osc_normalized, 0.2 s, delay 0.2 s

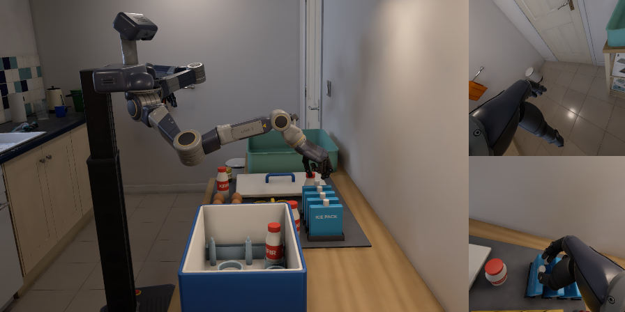R 650 -455 164, 11 22 -97, 89 -46 0, 28, tips 15 25 124, 24 68 126, 6 68 126, -10 40 67, -22 39 60. L 162 628 273, 0 0 -100, -71 -71 0, 96, tips 15 12 123, 21 -106 124, 4 -106 125, -13 -107 122, -28 -104 102. Base. Camera 176 -1744 612, 14 95 -27, 99 -16 -4

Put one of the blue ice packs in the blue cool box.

[-0.001, -0.002, 0.000, 0.008, -0.002, 0.007, 0.42, 0.000, 0.000, 0.000, 0.000, 0.000, 0.000, 0.000, 0.000, 0.000, 0.000, 0.000, 0.000, 0.000, 0.000, 0.000, 0.000, 0.000, 0.000, 0.000, 0.000, 0.000, -1.00, 0.000, 0.000, 0.000, 0.000, 0.000, 0.000, 0.000, 0.000, 0.000, 0.000, 0.000, 0.000, 0.000, 0.000, 0.000, 0.000, 0.000, 0.000]
